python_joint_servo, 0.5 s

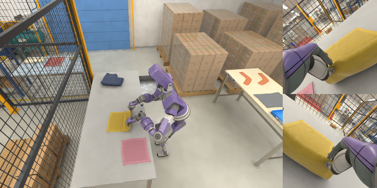R joints 29 16 -29 129 -9 -87 35, 449 -104 892, 17 -1 -98, 98 -6 17, 1, tips 18 44 121, 21 60 126, 4 60 126, -12 54 121. L joints 60 46 -61 124 14 -73 61, 482 112 892, 17 -2 -98, -97 14 -17, 0, tips 18 -44 121, 22 -60 126, 4 -59 125, -13 -54 122. Torso joints 457. Base. Camera 465 1112 2262, -8 -73 -68, -99 11 1
right.servo_j([0.503, 0.285, -0.499, 2.254, -0.165, -1.523, 0.612])
right.gripper.move(0.001)
right.move_thumb(0.018, 0.044, 0.121)
right.move_index(0.021, 0.060, 0.126)
right.move_middle(0.004, 0.060, 0.126)
right.move_ring(-0.012, 0.054, 0.121)
left.servo_j([1.052, 0.799, -1.070, 2.157, 0.242, -1.275, 1.071])
left.gripper.move(0.000)
left.move_thumb(0.018, -0.044, 0.121)
left.move_index(0.022, -0.060, 0.126)
left.move_middle(0.004, -0.059, 0.125)
left.move_ring(-0.013, -0.054, 0.122)
torso.move(0.457)
base.move(0.000, 0.000, 0.000)

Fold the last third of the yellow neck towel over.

right.servo_j([0.631, 0.261, -0.462, 2.204, -0.094, -1.561, 0.558])
right.gripper.move(0.000)
right.move_thumb(0.019, 0.066, 0.110)
right.move_index(0.020, 0.040, 0.117)
right.move_middle(0.005, 0.051, 0.121)
right.move_ring(-0.012, 0.055, 0.121)
left.servo_j([1.154, 0.766, -1.049, 2.092, 0.320, -1.275, 1.024])
left.move_thumb(0.019, -0.066, 0.110)
left.move_index(0.020, -0.041, 0.118)
left.move_middle(0.005, -0.050, 0.121)
